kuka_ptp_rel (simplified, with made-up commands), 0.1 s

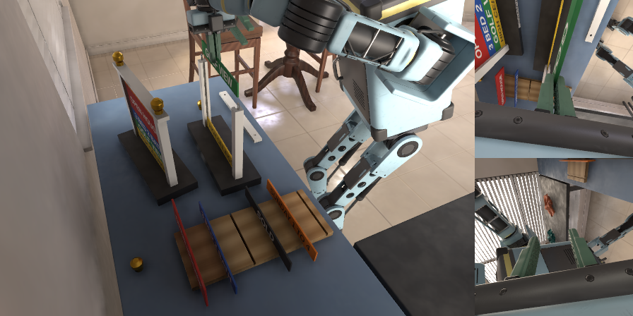R joints 104 41 -76 99 -34 68 -162, 420 -42 345, -42 82 -40, 26 -31 -91, 44. L joints 132 14 -98 75 109 -102 -14, 522 83 341, -5 14 -99, -96 -28 1, 4. Torso joints 457. Base. Camera 564 902 761, -9 -71 -70, -99 12 0

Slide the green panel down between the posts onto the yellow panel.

R: PTP_REL {A1 -0.02, A2 0.06, A3 0.02, A4 0.01, A5 0.02, A6 0.03, A7 -0.04}
L: PTP_REL {A1 -0.58, A2 0.03, A3 -0.10, A4 0.38, A5 -0.43, A6 0.47, A7 0.30}
L: GRIP(0.0)
